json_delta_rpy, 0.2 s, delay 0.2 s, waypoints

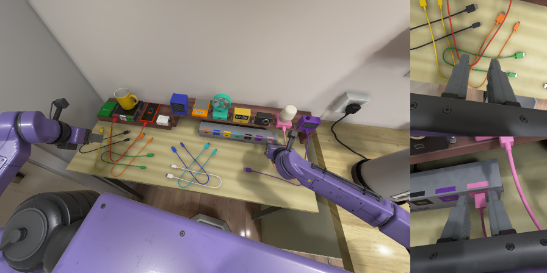R 539 -173 74, 77 11 -63, 14 -99 0, 28. L 298 495 196, 43 5 -90, 12 -99 0, 28. Base. Head 16 57. Camera 118 20 680, 52 15 -84, 28 -96 0

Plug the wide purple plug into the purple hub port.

{"right": {"position": {"x": -18.9, "y": -2.9, "z": 13.9}, "rotation": {"roll": 0.0, "pitch": 0.0, "yaw": 10.0}}, "left": {"position": {"x": -0.5, "y": -0.2, "z": 0.3}, "rotation": {"roll": 0.0, "pitch": -0.2, "yaw": 0.0}}, "base": {"forward": 0.3, "left": 0.0, "turn_left": 0.1}}
